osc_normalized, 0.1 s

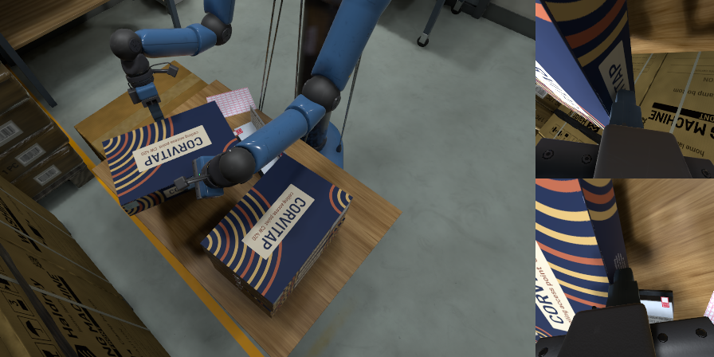R 526 -170 926, 16 33 -93, -43 -83 -37, 0. L 635 50 931, 21 -63 -75, 64 67 -38, 0. Base. Camera 850 471 1694, -40 -31 -86, -59 80 -1

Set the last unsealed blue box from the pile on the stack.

[-0.025, 0.124, 0.071, 0.010, -0.001, -0.039, 1.00, 0.009, 0.107, 0.080, 0.011, -0.003, -0.041, 1.00, 0.000, 0.000, 0.000]
